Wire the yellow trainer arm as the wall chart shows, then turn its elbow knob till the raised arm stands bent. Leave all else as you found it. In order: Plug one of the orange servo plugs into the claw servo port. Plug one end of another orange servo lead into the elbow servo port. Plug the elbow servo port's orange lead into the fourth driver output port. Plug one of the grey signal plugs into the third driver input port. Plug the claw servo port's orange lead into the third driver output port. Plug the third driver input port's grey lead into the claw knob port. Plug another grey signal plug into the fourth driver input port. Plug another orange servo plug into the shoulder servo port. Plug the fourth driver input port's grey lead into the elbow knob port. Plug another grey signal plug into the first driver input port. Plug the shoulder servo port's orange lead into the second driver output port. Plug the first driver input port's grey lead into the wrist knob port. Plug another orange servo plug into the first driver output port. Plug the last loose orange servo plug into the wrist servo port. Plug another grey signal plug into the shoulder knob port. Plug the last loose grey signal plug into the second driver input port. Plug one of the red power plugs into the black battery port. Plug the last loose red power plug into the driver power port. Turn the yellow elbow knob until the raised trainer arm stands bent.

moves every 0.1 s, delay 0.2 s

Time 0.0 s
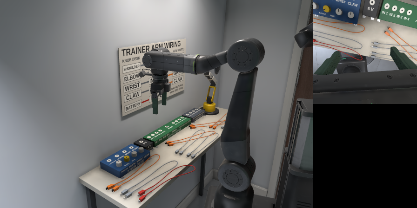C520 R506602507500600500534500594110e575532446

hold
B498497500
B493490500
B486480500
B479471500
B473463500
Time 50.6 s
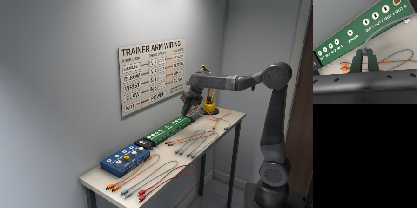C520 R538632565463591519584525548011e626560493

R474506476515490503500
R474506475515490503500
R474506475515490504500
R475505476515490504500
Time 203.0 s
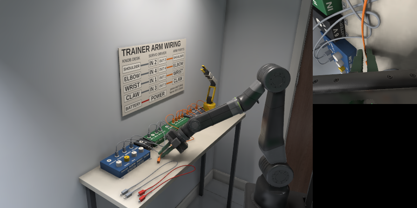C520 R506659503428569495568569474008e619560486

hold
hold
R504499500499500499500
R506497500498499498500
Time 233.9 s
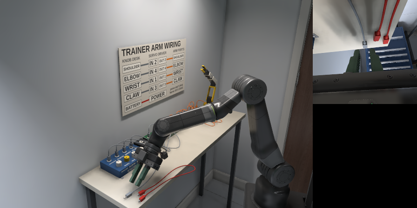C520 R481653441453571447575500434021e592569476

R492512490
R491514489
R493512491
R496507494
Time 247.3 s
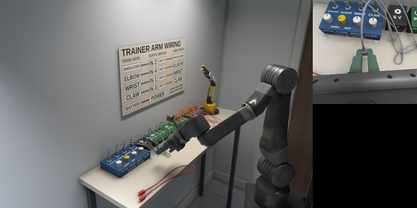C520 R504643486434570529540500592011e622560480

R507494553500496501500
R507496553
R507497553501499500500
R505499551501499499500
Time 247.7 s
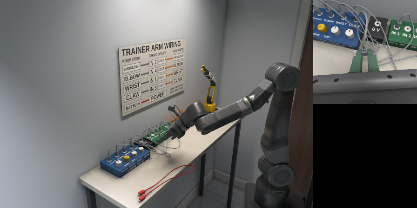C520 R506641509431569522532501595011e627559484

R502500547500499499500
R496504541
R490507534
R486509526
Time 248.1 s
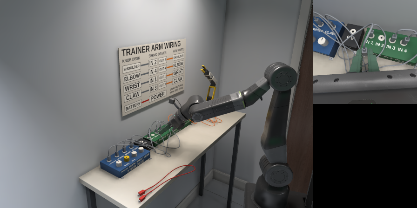C520 R507640530431569521530501595011e626559487

R486508520
R489506513
R493503507
R496501503
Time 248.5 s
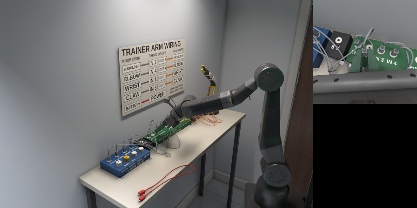C520 R502644540432570521530500595011e616561491

hold
hold
hold
R499502500
R497504502501500499500
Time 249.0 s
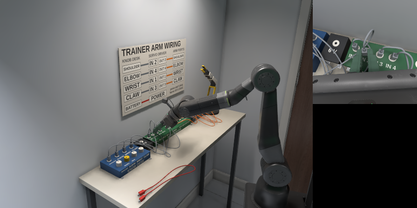C520 R500645542432570522530500595011e613562492

R495503505
R495501506500500499500
R498500505
hold
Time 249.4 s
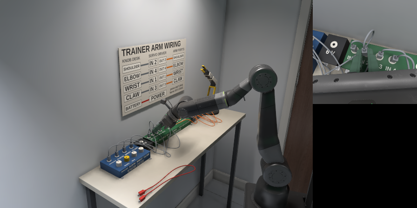C520 R498646543432570522530499595011e611562492

R501501500
R501503499
R501504499
R501506500
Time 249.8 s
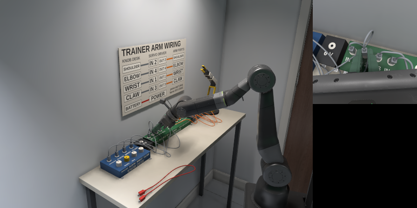C520 R498647544433571522530499595011e610563493

R501509500
R501509499
R501508499
R501510499
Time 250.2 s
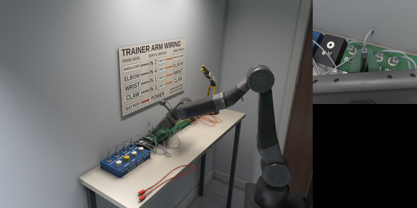C520 R497649544432570522530499595011e609563493

hold
hold
R501504499
R501501499
R501500499
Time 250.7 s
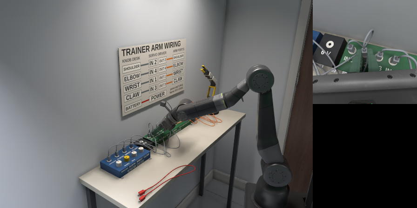C520 R498650544431569523530499595011e608563493

hold
hold
R502500499500500500514
R502500499500500500505
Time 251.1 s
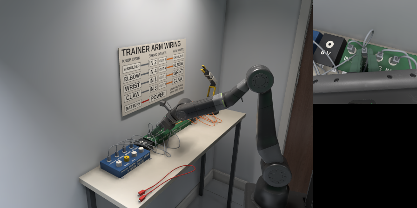C520 R497650544432570522530499595011e608563493

hold
hold
R500499500
hold
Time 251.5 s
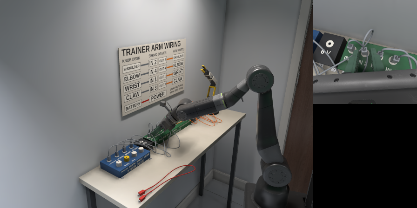C520 R498650544432570523530499595025e608563493

hold
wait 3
R507499498
R511499495
R506499488
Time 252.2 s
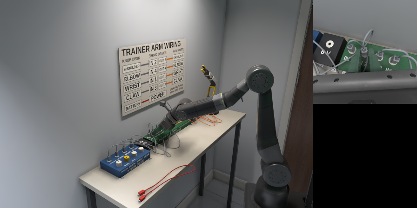C520 R498650544432570522530499595016e608563493

R499500483
R498502488
R499504496
hold
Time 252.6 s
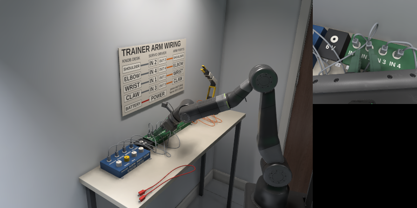C520 R500650540433570522530499595016e611562492

R501501500
R502500504500503500500
R503500509500506500500
R504499510500506500500
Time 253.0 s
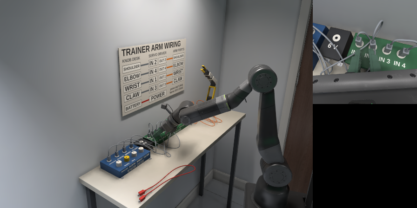C520 R499651539432570522530499595016e610562492

R503499509500506500500
R498499507500505500500
R493500505500503500500
R490500505500502500500
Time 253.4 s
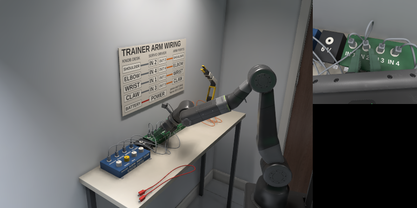C520 R500651543435570528539499592016e610563492

R489500505
R487500505
R486500505
R492500503
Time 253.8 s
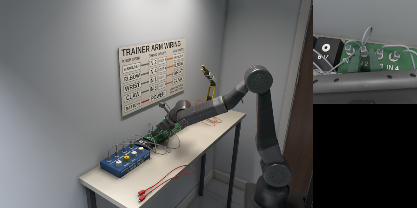C520 R497651545436571531542499591016e606564493

R498499501
R502496499500498500500
R505494497500495500500
R510495495500492501500
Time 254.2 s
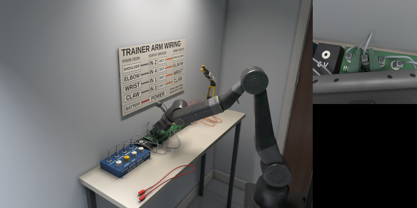C520 R493651546436571530542499591016e603565494

R513497495500491501500
R509499496500494500500
hold
hold
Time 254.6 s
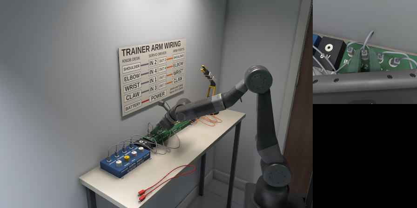C520 R497650545433570524532499595016e608563493

R501499500
R501499500500500500484
hold
hold
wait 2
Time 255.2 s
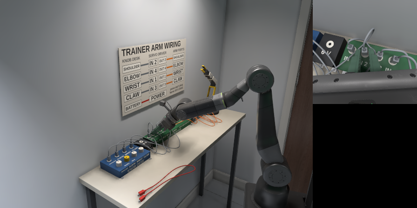C520 R498650544433570522530499595016e608563493

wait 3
R501502500
R501504500499500500500
R501506500
R501508500499500499500
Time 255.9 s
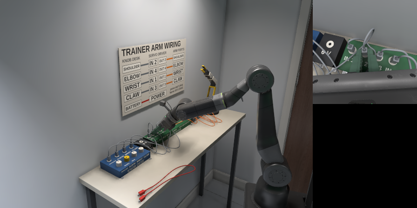C520 R498650544432570522530499595011e608563493

R501507500499500499500
hold
R501502500
R501499500
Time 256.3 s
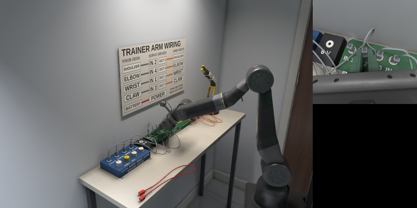C520 R498650544432570522530500595011e608563494

R501498500
hold
hold
hold
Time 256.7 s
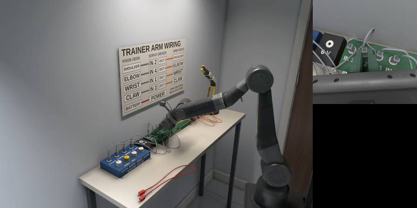C520 R498650544433571521530500595011e608563494

hold
hold
R501497500
hold
hold
R501497500500500501514
R501497500500500501506
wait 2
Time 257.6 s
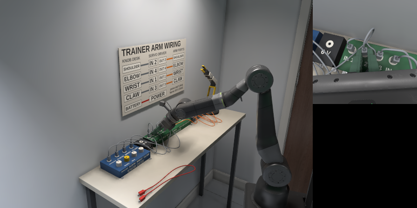C520 R498650544433571521530501595011e608563494

hold
hold
hold
hold
hold
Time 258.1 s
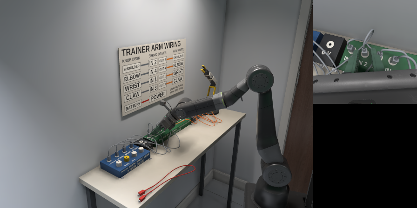C520 R498649545432571521530501595025e608563494

hold
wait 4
R501501499
hold
hold
